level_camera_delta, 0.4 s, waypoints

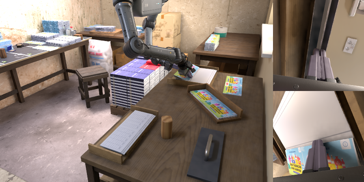R 363 569 1423, 48 76 43, -57 65 -50, 0. L 325 562 1578, 86 22 -45, 19 -98 -10, 1. Base. Camera 619, -1 43 90, 100 3 0

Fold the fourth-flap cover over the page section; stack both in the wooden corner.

R499489499497499503500 L499499500499500500499
